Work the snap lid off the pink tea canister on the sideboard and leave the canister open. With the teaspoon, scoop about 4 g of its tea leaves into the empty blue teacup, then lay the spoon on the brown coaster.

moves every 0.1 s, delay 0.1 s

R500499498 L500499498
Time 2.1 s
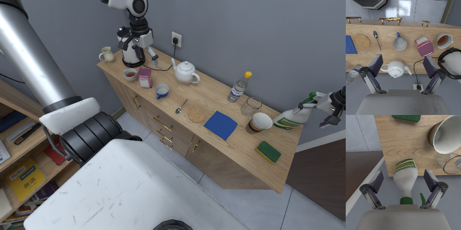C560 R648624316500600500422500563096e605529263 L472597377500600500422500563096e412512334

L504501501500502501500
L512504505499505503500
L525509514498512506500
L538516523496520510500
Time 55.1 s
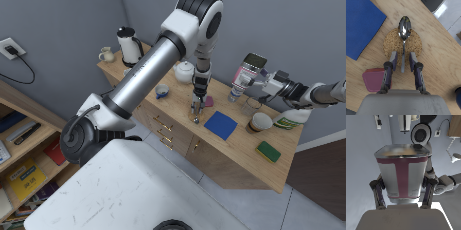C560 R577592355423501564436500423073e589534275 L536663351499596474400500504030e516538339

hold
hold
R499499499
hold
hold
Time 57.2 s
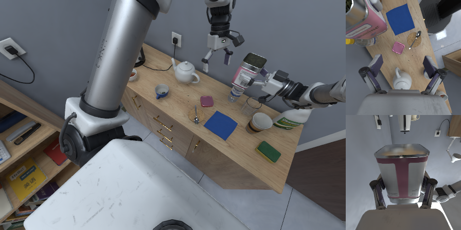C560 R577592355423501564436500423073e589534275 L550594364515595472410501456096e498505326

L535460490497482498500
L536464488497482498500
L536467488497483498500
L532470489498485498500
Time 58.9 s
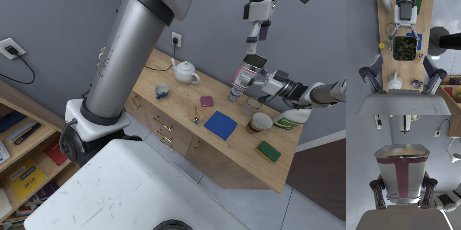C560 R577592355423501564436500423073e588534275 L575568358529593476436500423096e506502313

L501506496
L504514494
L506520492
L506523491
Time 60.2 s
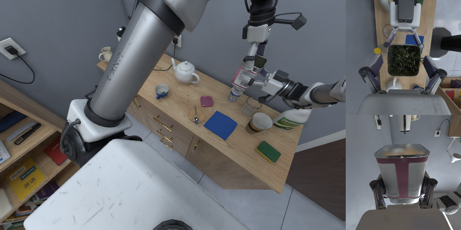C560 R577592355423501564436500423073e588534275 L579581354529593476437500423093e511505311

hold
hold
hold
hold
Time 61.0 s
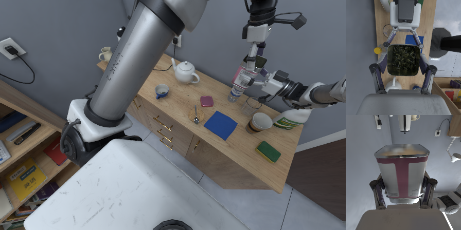C560 R577592355423501564436500423073e588534275 L579581354529593476437500422073e511505311

hold
hold
R500499498
R504499495
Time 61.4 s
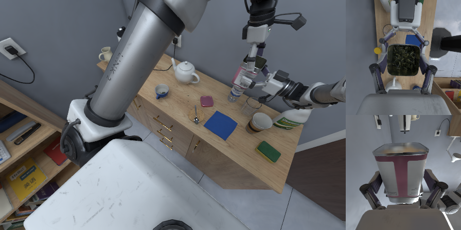C560 R577592355423501564436500423096e588533275 L579581354529593476437500422073e511505311

R511499489
R522499480
R532499472 L498499499500501500500
R538499467 L495500499500503500500
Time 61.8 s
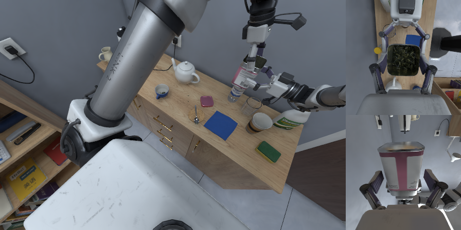C560 R582592351423501564436500423096e593533273 L579581354529593476437500422073e511505311

R538499467 L490502501500506500500
R532499472 L479505504500512500500
R523499479 L468508508500519500500
R511499488 L457511512500525500500
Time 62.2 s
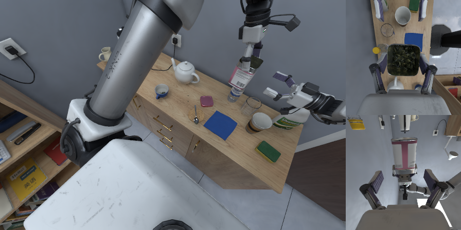C560 R597592339423500564436500423096e605532264 L575583355527593474430500428073e509505314

R503499496 L452513515500528500500
L449513516500529500500
R499499499 L449512517500530501500
L449511518500530501500
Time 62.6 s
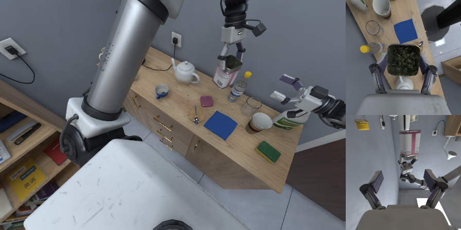C560 R600592336423501564436500423096e609532261 L557588360517592466409501459073e502505323

L450512519500530501500
L449513520500531501500
L448513520500531501500
L447514521501531501500
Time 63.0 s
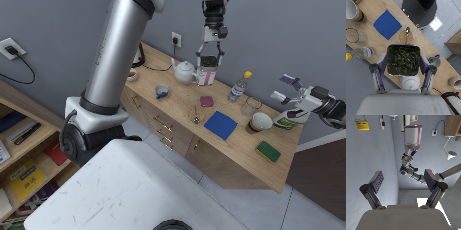C560 R600592336423501564436500423096e609532261 L538593368501592461400501499073e493508333

L447516522501530501500
L448517523501530501500
L447518523501530501500
L447518524501530501500
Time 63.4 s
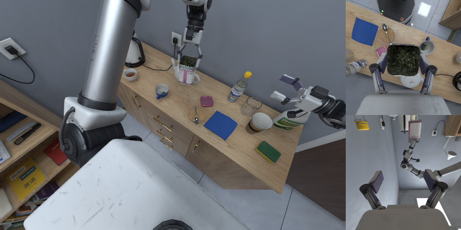C560 R600592336423501564436500423096e609532261 L517600378485592465409501540073e484511340

L447519524501531501500
L447521525501531501500
L447522525501531501500
L448523526501530501500
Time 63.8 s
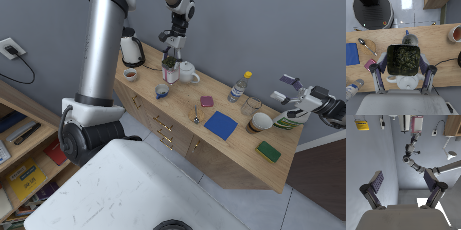C560 R600592336423501564436500423096e609532260 L495609388472593474433501574073e473514347

L448524525501530501500
L449525525501530501500
L450526525501530501500
L454527523501528501500
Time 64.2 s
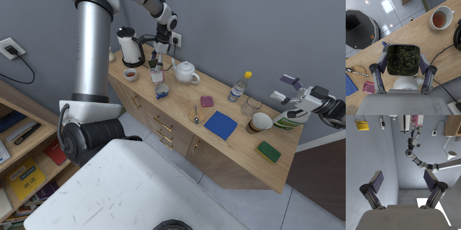C560 R600592336423501564436500423096e609532260 L475619399464593488469501595073e459520353

L460527519501524501500
L471528513501518501500
L481528507501512501500
L490526502
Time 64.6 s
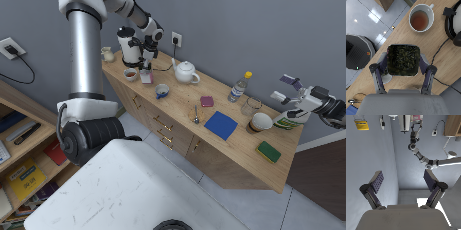C560 R601592336423501564436500423096e610532260 L459632407462593500502500600073e447528357

L496523499
L499516498
L499509498
L499503498
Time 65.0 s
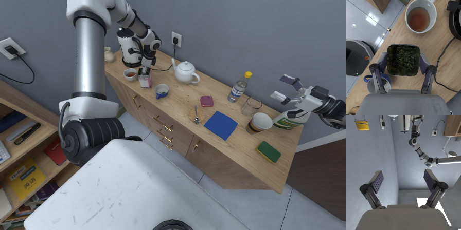C560 R601592336423501564436500423096e609532260 L456642408461592503507500600073e447534360

L500500498500500499523
L500499498
hold
hold
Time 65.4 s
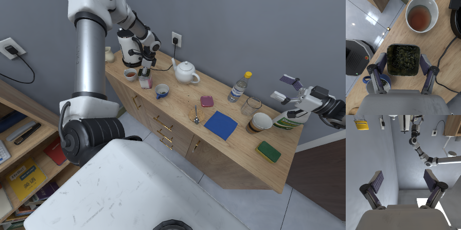C560 R601592336423501564436500423096e610532261 L456643408462593503507500600088e447534361

hold
hold
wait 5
L502493498
L506485498
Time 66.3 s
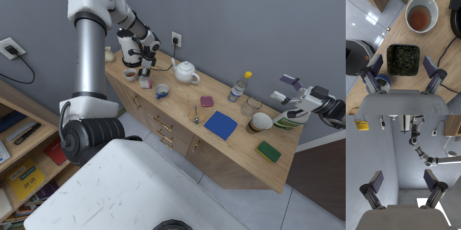C560 R601592336423501564436500423096e609532260 L456643408462593503507500600096e447534361

R501499498 L511473497
L515463497
L516458497
L516459497
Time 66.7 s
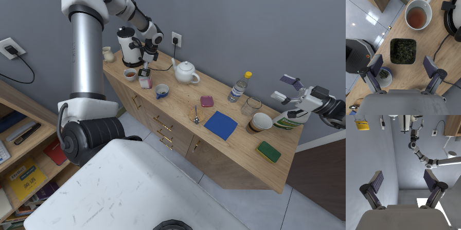C560 R601592336423501564436500423096e610532260 L460631408462593503507499600096e448528358

L513468497
L508478498
L504489498
hold
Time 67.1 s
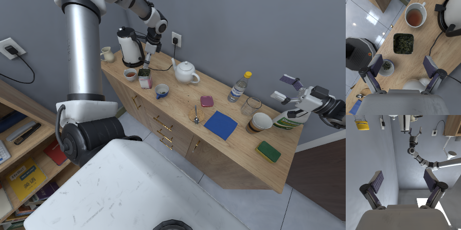C560 R601592336423501564436500423096e609532261 L465620407462593503507500600096e450521354

hold
hold
hold
hold
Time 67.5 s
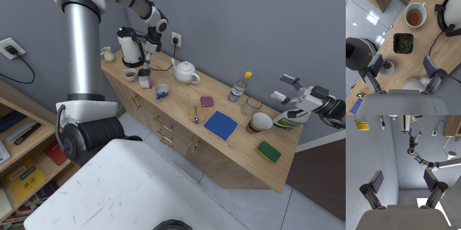C560 R601592336423501564436500423096e610532260 L465620407462593503507500600096e450521354

hold
hold
hold
hold
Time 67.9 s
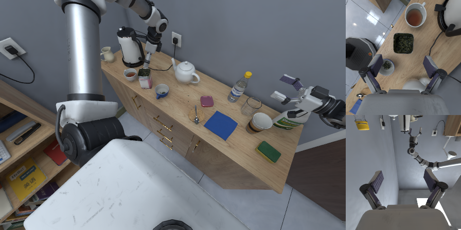C560 R601592336423501564436500423096e610532260 L465620407462593503507500600096e450521354

hold
hold
hold
hold
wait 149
done
